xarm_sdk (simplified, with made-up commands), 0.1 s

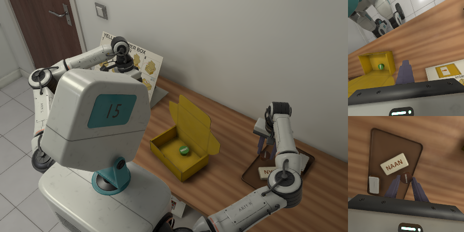R 618 -272 68, 10 0 -100, -3 100 0, 41. L 476 265 161, -7 -23 -97, 27 93 -24, 0. Base. Camera -214 -386 1064, 58 38 -72, 56 -83 0
right.set_servo_cartesian([618.3, -272.0, 67.9, -179.8, 5.5, -178.3])
right.set_gripper_position(270)
left.set_servo_cartesian([475.6, 264.8, 161.1, -166.1, 0.0, 163.9])
left.set_gripper_position(0)
base.move(0.0, 0.0, 0.0)

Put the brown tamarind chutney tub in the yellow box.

right.set_servo_cartesian([580.9, -255.9, 81.1, -180.2, 5.2, -180.6])
right.set_gripper_position(261)
left.set_servo_cartesian([475.5, 264.7, 161.7, -166.1, 0.1, 163.9])
